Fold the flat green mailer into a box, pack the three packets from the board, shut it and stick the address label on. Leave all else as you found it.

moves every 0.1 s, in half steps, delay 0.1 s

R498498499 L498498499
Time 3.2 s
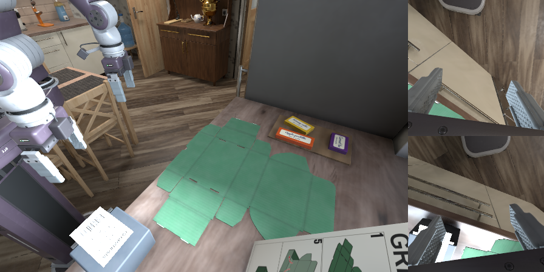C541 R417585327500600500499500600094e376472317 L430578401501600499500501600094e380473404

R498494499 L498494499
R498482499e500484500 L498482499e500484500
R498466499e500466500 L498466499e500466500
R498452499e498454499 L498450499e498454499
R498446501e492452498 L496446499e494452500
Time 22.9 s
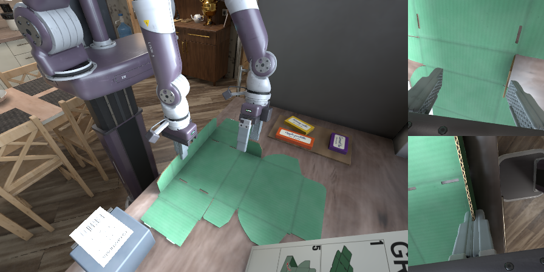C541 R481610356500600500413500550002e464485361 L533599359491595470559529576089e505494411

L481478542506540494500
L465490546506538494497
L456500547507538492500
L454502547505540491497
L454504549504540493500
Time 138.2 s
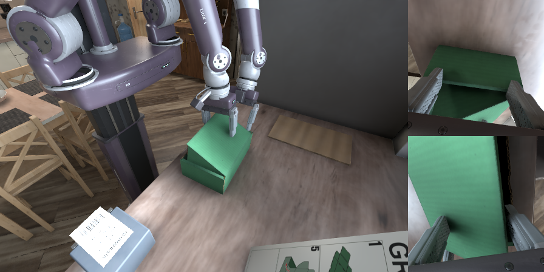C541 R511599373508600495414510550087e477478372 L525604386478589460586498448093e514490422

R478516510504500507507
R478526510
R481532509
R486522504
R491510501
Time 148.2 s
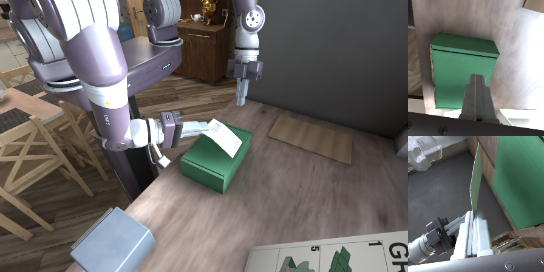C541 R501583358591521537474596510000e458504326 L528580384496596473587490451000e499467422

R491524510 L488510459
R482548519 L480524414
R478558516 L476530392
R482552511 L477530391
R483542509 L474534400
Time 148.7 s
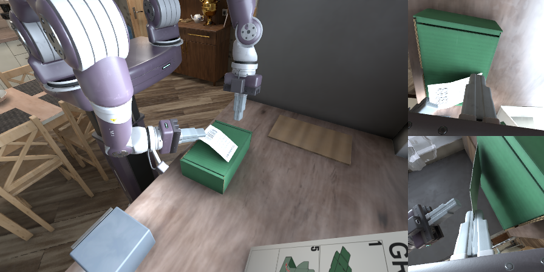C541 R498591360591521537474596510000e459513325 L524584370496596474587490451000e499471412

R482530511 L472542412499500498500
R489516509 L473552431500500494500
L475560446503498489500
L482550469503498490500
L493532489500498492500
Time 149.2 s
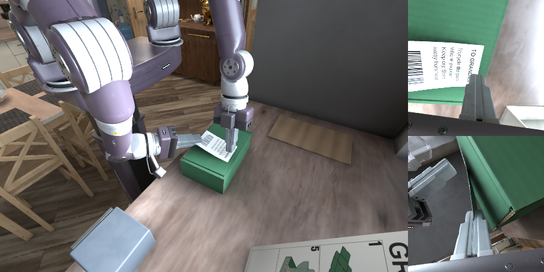C541 R495598362591521537474596510000e458521325 L517598348501597476586488451000e497484395

L500520500500498494500
L499514502502498494500
L499508502
R497498503500500500510
R497496503500500500509
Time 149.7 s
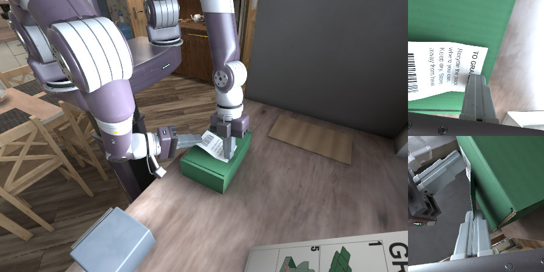C541 R496598362591521536474596510000e459521325 L517602347505597478586485452000e496487391

R491494501
R469492493
R446490479 L499502502
R435478466 L499488502497502503500
R437468460 L495474503496502507500
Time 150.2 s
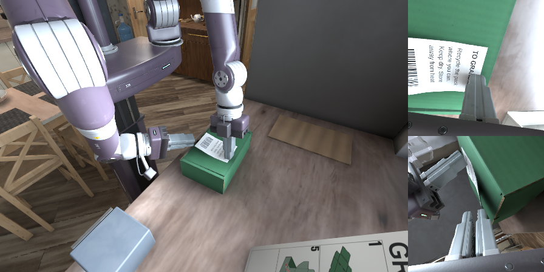C541 R490597360591521536474596510008e451521319 L517602347505597477586485452000e496487391

R446466465 L481476513500500500500
R456470474 L468488524505498491500
R463474478 L458498529506498487500
R461474476 L462504522503498489500
R450468466 L478512512
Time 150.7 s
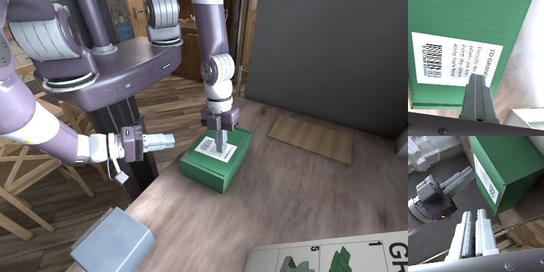C541 R476590351591521536474596510008e428513308 L511599351508597479586483452000e491482392

R450466466 L493518504
R468478480 L499518502
R490492497500498500540 L501514504
R501498504500498500540
R501500502500500500537
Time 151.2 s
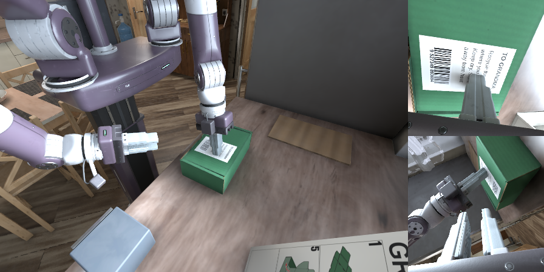C541 R467584345591521536474596511019e414505306 L508603352511597479586481453000e490484390

hold
R499498502
hold
L501496504
L501482504
L490472512
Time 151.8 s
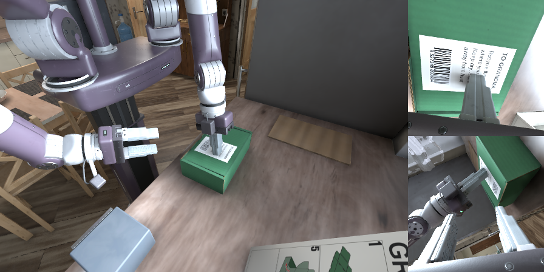C541 R467584345591521536474596511056e414505306 L508602352511597479586481453000e490484390

L459480525
L442496533498500501500
L461512524
L484520512
L497520503
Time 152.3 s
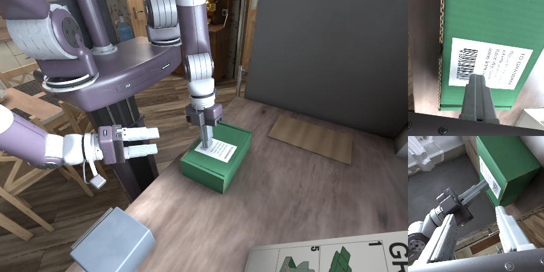C541 R467584345591521536474596511056e414505306 L500600357510597478586481453000e485480393

L501514502
L501506502
hold
hold
hold
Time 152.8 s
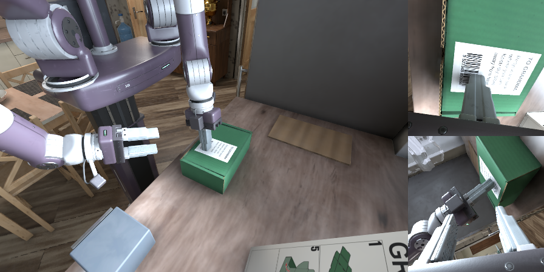C541 R467584345591521536474596511056e414505306 L500603357510597478586481453000e485483394

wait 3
Le494510513
Le489516522
hold
hold
L501484504498502506500
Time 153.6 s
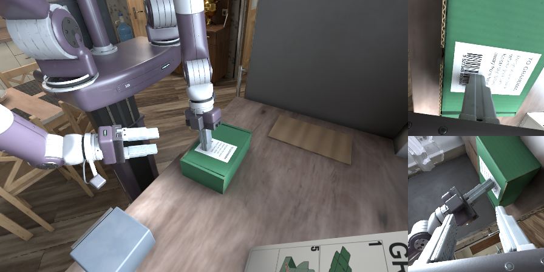C541 R467584345591521536474596511056e414505306 L500603357510597478586481453000e484484394

L503458505495504515500
L505442510491506522512e498484587
L514444529491506524500e498492616
L528432571499506525524
L549416621
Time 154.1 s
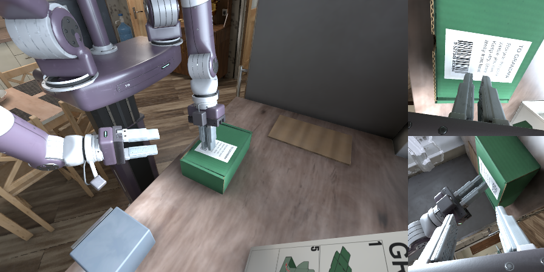C541 R467585344591521536473596511056e414506306 L502598352505595470586480453012e488478393

L570430661517502513515
L586440670
L582450644515498500515
L563460601
L549468571
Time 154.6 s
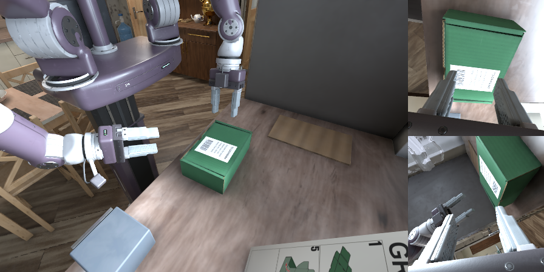C541 R467584345591521536474596511056e414505306 L516582378496596471586489451056e491469421

L531480543e512484522
L511492518
hold
hold
hold
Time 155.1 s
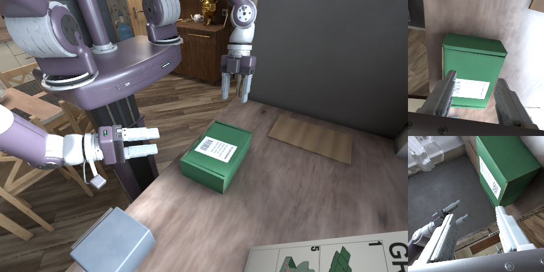C541 R467584345591521536474596511056e414506306 L523578387496596473586489451056e493466426

hold
L499498502
Le500500500
Le500500500
hold
L501498502
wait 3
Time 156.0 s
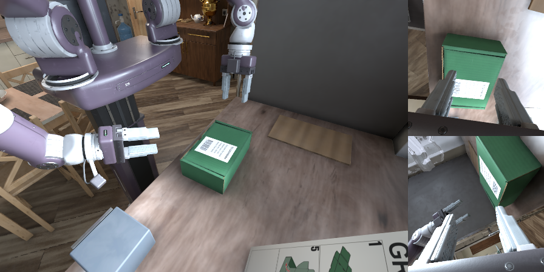C541 R467584345591521536474596511056e414505306 L523577387496596473586489451056e493466426

hold
hold
hold
hold
hold
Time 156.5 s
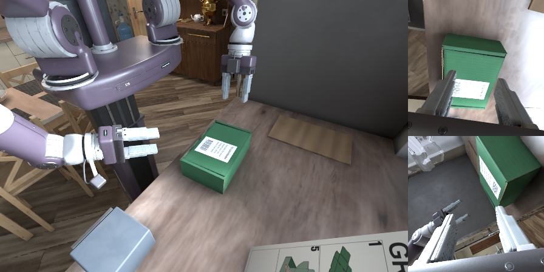C541 R467584345591521536474596511056e414505306 L523577387496596473586489451056e493466426

hold
hold
hold
hold
hold
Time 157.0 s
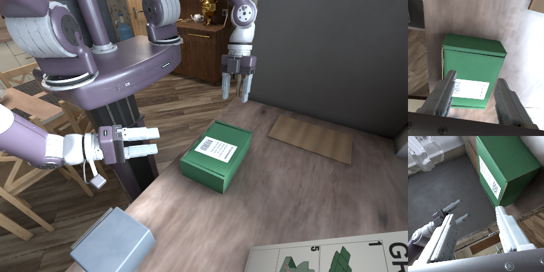C541 R467584345591521536474596511056e414505306 L523577387496596473586489451056e493466426

done
